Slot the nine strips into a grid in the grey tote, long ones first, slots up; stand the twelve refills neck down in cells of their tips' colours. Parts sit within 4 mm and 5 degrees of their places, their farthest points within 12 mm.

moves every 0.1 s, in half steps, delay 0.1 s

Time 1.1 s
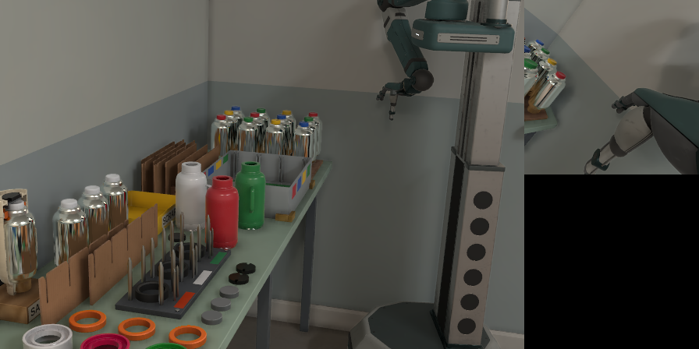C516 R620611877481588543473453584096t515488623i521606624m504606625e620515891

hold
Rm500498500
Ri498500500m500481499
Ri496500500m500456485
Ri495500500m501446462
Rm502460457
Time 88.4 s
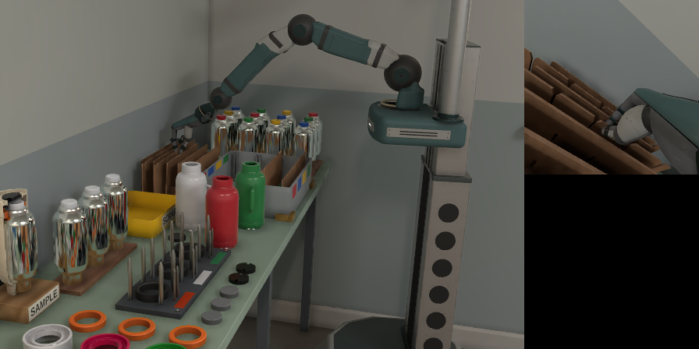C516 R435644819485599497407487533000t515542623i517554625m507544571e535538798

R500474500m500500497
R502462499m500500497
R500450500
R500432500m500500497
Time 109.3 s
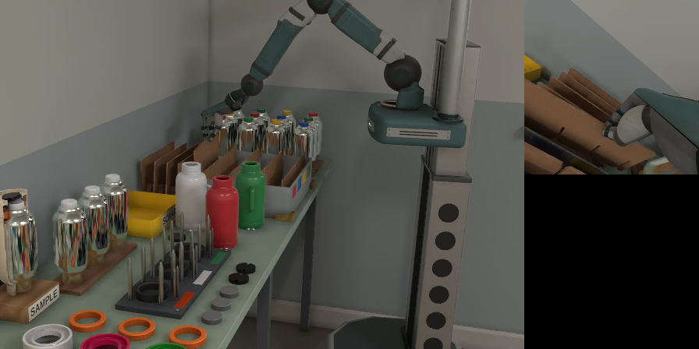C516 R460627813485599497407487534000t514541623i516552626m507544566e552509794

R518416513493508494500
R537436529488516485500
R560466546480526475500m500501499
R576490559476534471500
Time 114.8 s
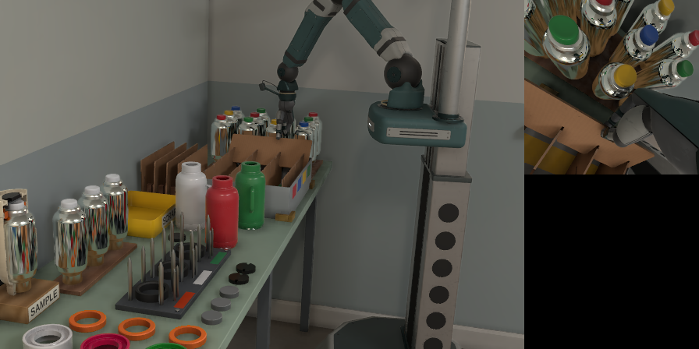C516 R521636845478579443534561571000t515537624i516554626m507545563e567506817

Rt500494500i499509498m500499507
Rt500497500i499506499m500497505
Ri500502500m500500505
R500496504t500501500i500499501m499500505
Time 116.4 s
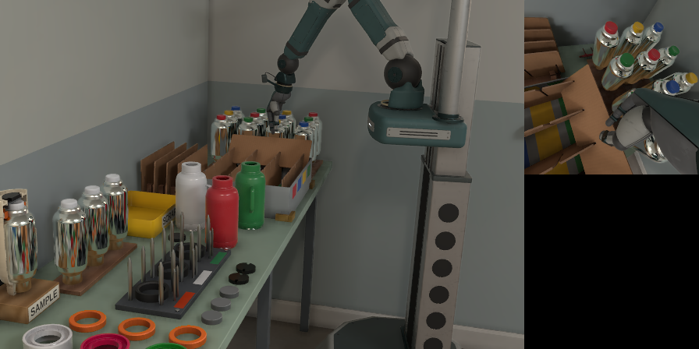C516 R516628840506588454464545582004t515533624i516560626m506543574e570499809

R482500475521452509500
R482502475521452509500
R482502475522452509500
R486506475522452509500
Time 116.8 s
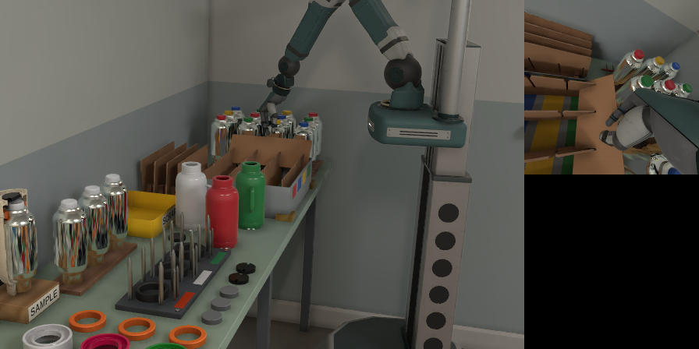C516 R512628835513595472433529568004t515533624i516560626m506543574e570498805

R492512478524452506500
R492516479526454505500
R495518481526454505500
R497520480527454505500
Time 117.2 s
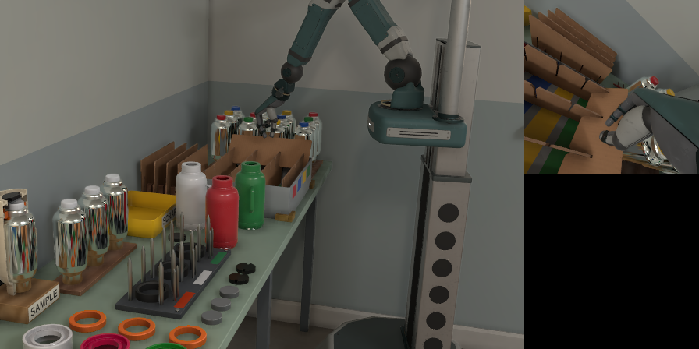C516 R511632832515599496411515544004t515533624i516560626m506543574e568498803

R497520482527456505500
R497522482529456504500
R497522482531456503500
R498528484527464503500
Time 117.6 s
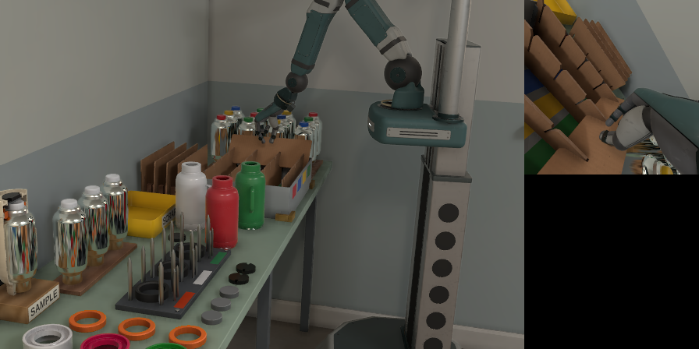C516 R510636829509597523401506513004t515533624i516560626m506543574e564501802

R500540487518476502500
R500546496511486500500
R501546502
R502540506
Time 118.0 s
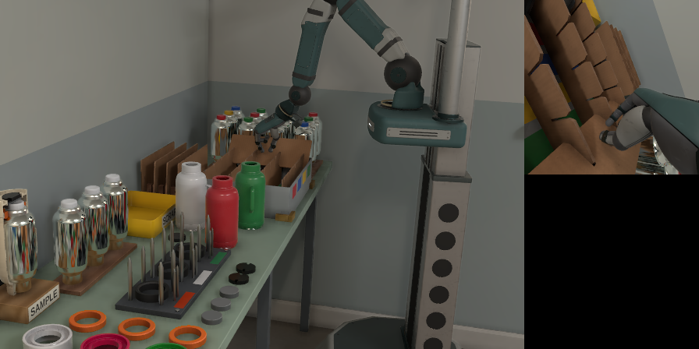C516 R510645829505594533400504501004t515533624i516560626m506543574e556508805

R502530510503502501500
R503520514
R504514516502500499500t500500501
R503508514501500497500
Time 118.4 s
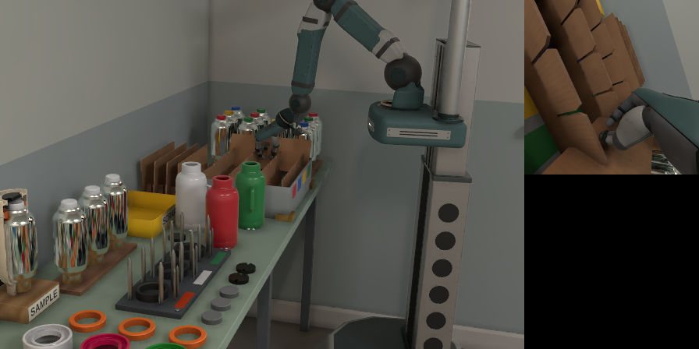C516 R511650831505594534400504502003t515533624i516560626m506543574e554512808

R502506512
R501502508
R501502504500500500500
R499494498
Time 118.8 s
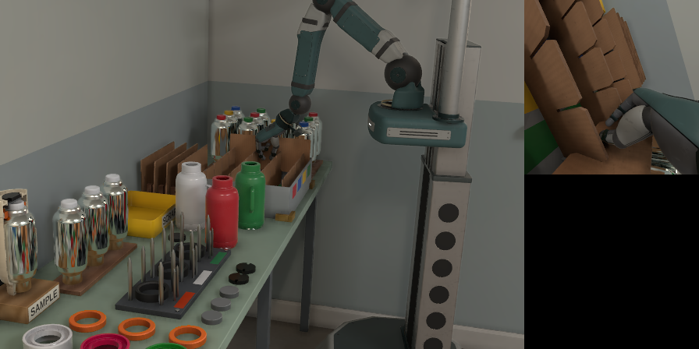C516 R511651833505594535400505502003t515534625i516560625m506543574e554513809

R496480491498500501500m500501501
R498458488496502501500
R498434490494504502500
R500424494489514506500
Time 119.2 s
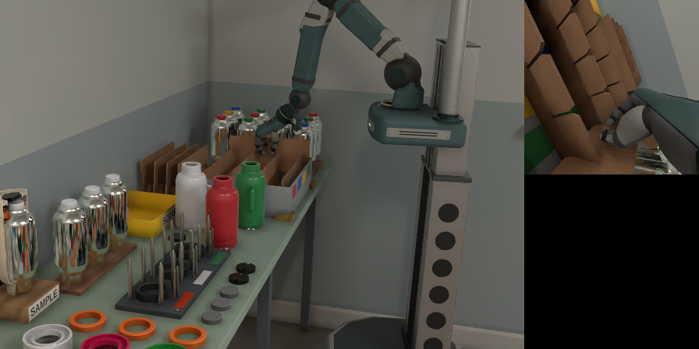C516 R510642831505594533400504504004t515533625i516560625m506544575e559506805

R501428502482528509500
R502440510477538513500
R504452518475542514500
R507466525475542514500
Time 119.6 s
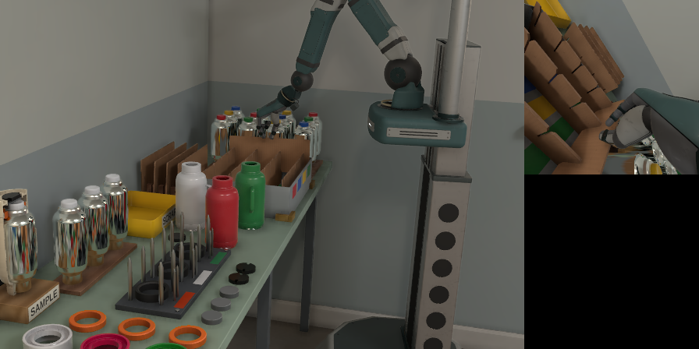C516 R511629832502599516404497529004t515533625i516560625m506544575e570497801

R509482535479540512500
R509494535485532510500
R507498525489522506500
R506498515495512504500
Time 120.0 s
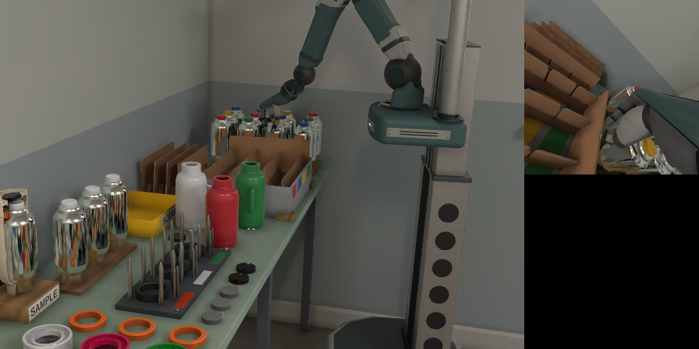C516 R512626837497600503415496552004t515533625i516560625m506544575e573496803

hold
R501500504500502500500
hold
hold
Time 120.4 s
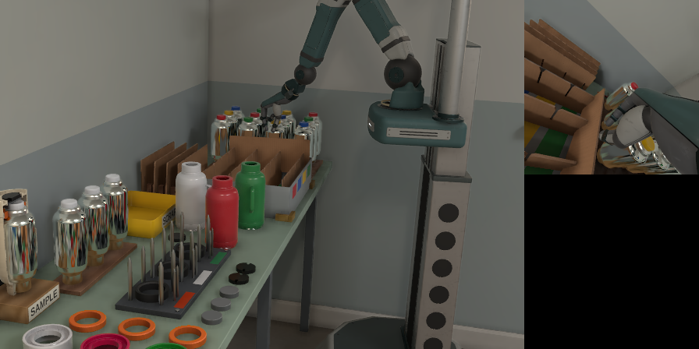C516 R513626838497600502416496554004t515533625i516560625m506544575e573496804

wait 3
R500510500
R502520499
R502524499
R503524501
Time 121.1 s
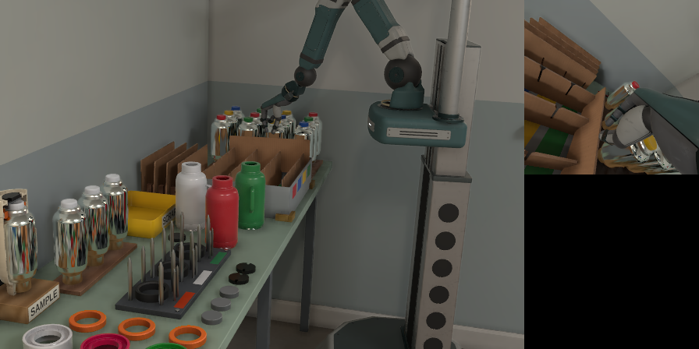C516 R513629838497600502416496554004t515533625i516560625m506544575e570498805

R502520499
R500516500
R499514498t500500499
R499510496
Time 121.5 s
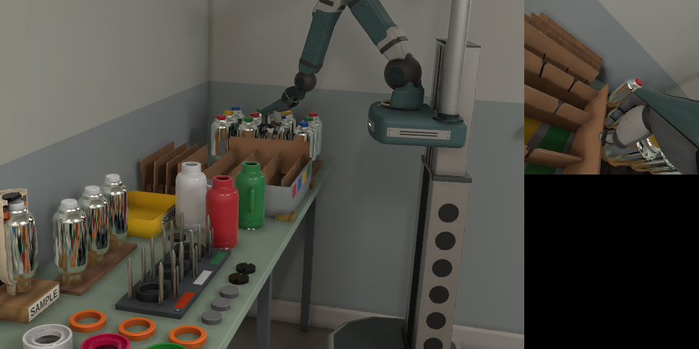C516 R513633838497600503416496554004t515533625i516560625m506544575e568500807

R499506496
hold
R499500498500500500500
hold
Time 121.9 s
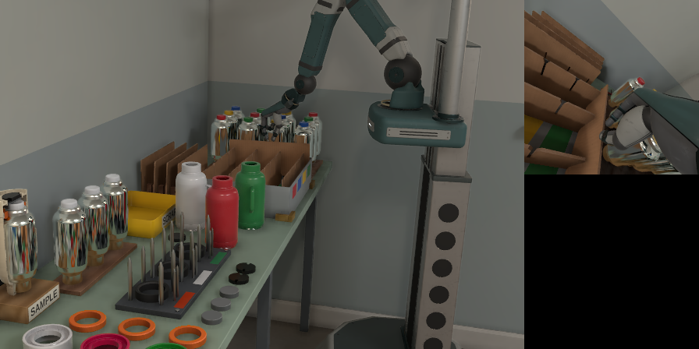C516 R513634837497600502416496554004t515533624i516560625m506544575e567500807

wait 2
R500500500
R500506500
R499510498
R499510498
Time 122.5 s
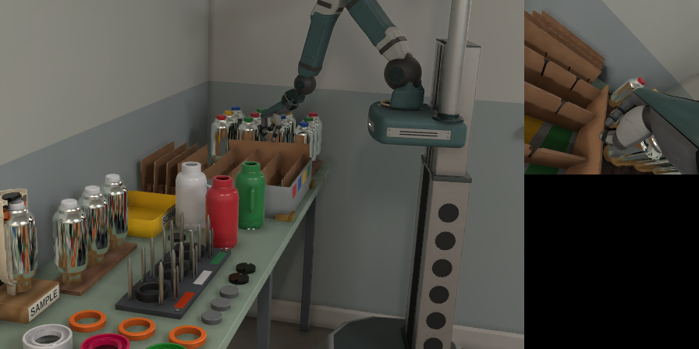C516 R513635837496600502416496554004t515533624i516560625m506544575e566501807

R499510498
R500510500
R500510500
R500510500
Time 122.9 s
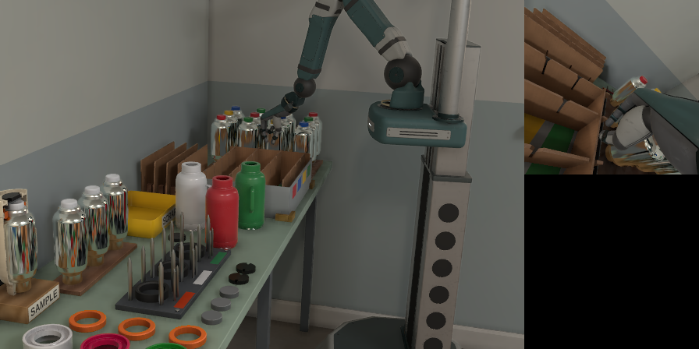C516 R513637837496600502416496554004t515533624i516560625m506544575e565503808

R500512500
R500512500
R500510500
R502510499
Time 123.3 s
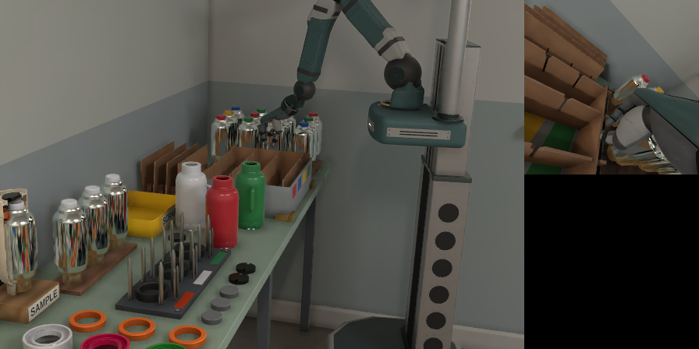C516 R513640837496600502416496554004t515533624i516560625m506544575e563505809

R502510499
R500510500
R498510501
R500510500
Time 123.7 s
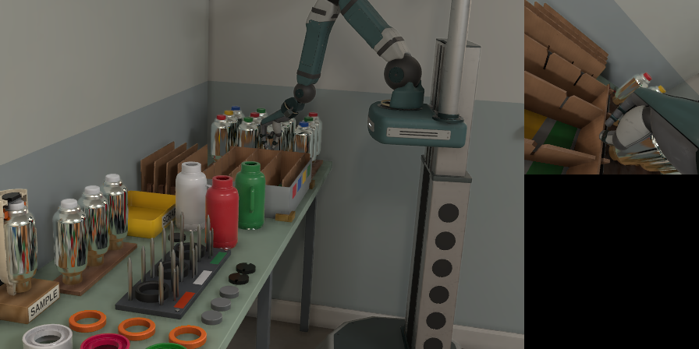C516 R513642837496600502416496554004t515533624i516560625m506544575e562506810

R502512499
R500516500t500500501
R498518501t500499501
R498502501
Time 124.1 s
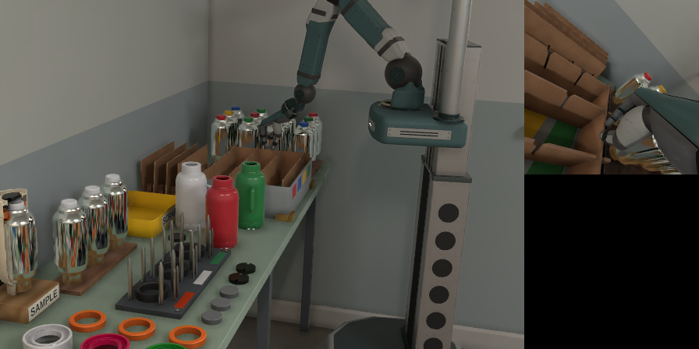C516 R513642837496600502416496554003t515535624i516560626m506544575e561506811

Rt500498501
hold
hold
Rt499498501
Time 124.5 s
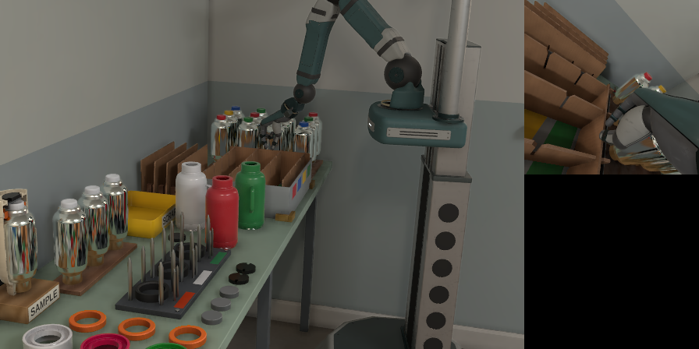C516 R513642837497600502416496554003t515534624i516560626m506544575e562506810

hold
R500498500t500502500i500497500m500499499
R502486499t500501500i500499500
R493470494501500502500i500499500
R478458487499498503500
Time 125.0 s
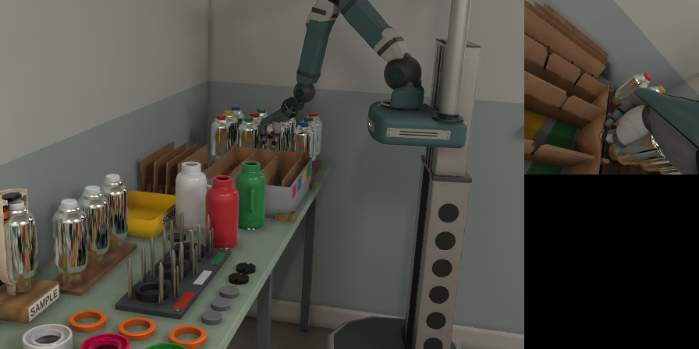C516 R513640837496600502416496554001t515535625i516559626m506543574e564504809

R456464474497494503500
R432482461496492506500
R416496453496490508500
R411500450496488508500
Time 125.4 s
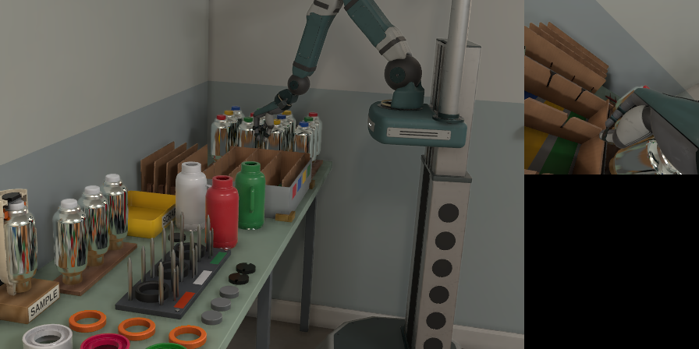C516 R501634831493600500414494550001t515535625i516559626m506543574e562503803

R410500448496488508500
R410500448496490508500
R412500448496490506500
R411500446498490505500
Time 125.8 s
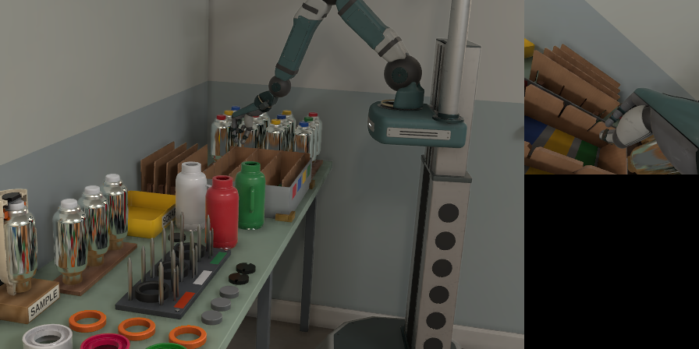C516 R481634820488599496410491543001t515535625i516559626m506543574e554508798

R410500448498490507500
R412502452498490507500
R416506463498492505500
R423514482
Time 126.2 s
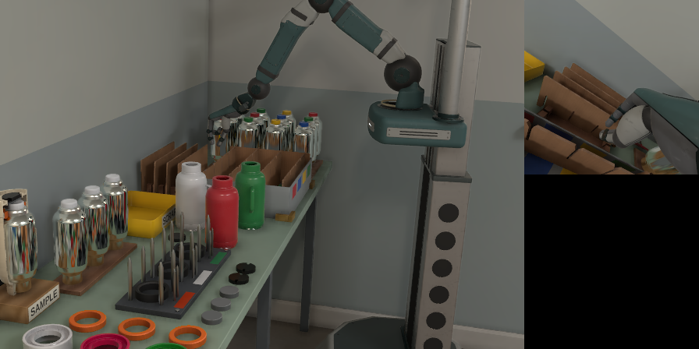C516 R462634809485599494407488536001t515535625i516559626m506543574e546515794

R437518496499498503500
R456514504501498502500
R474508505
hold
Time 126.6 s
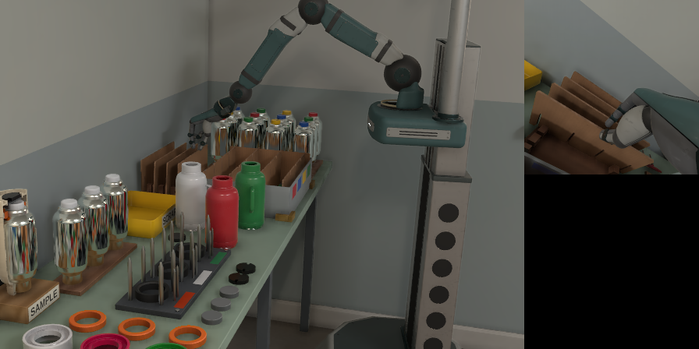C516 R450638809484599493407488534001t515535625i516559626m506543574e541523794

R498502501
R500500500
hold
hold
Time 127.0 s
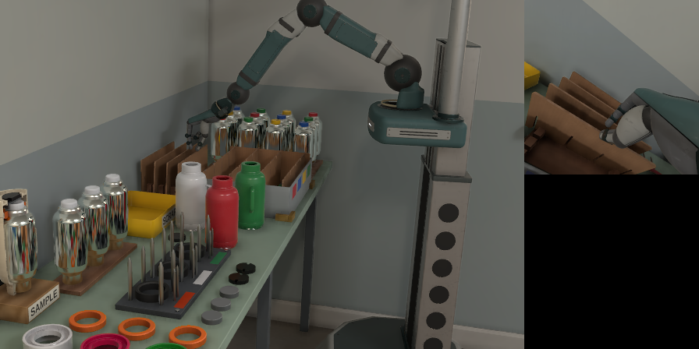C516 R449638809484598493407487534001t515535625i516559626m506543574e541523794

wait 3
R501510502
R501518502
R499522503
R499520503
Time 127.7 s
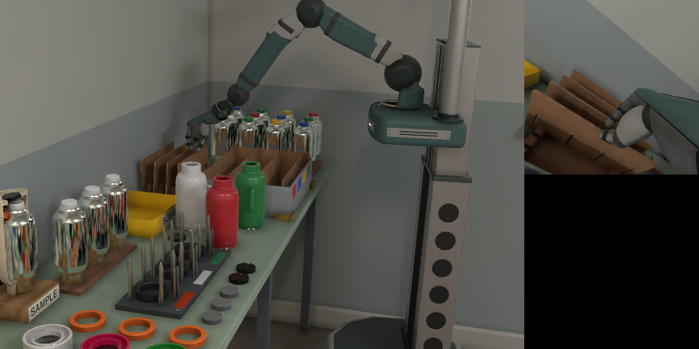C516 R449640809484598493407487534001t515535625i516559626m506543574e540525794

R500518500
R502516499
hold
R500502500
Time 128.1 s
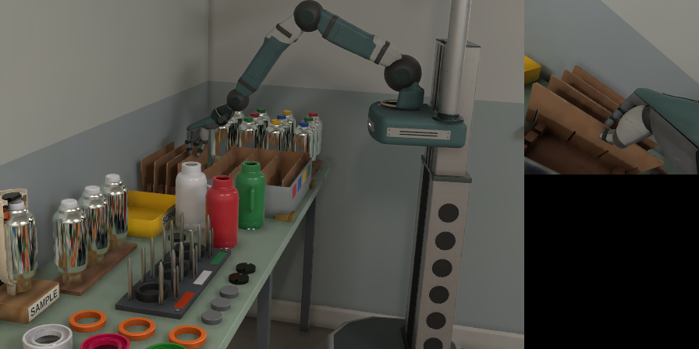C516 R449644809484598493407487534001t515535625i516559626m506543574e538527794

hold
hold
Rt500506500i501495500
hold
Rt500506500i501494500
